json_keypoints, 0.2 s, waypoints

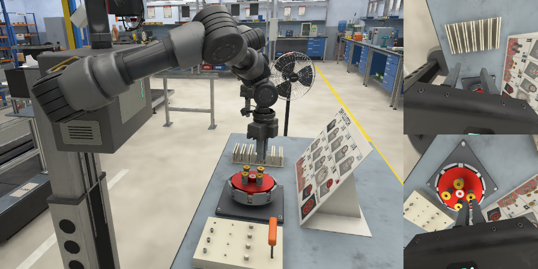R 542 19 163, 0 0 -100, 55 84 0, 9. L 520 277 222, 0 0 -100, 90 -43 0, 46. Base. Camera 493 -869 575, -15 92 -36, 99 15 -2
{"right": {"points": [542.2, 18.6, 282.6, 533.9, 6.6, 162.6, 549.5, 30.5, 162.6]}, "left": {"points": [520.1, 276.9, 342.5, 549.6, 262.9, 222.5, 490.5, 291.1, 222.5]}, "base": [0.0, 0.0, 0.000]}

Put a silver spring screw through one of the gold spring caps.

{"right": {"points": [541.7, 18.8, 277.4, 536.4, 10.4, 157.4, 547.4, 27.1, 157.4]}, "left": {"points": [519.9, 277.1, 342.1, 549.4, 263.1, 222.1, 490.2, 291.3, 222.2]}, "base": [0.0, 0.0, -0.001]}
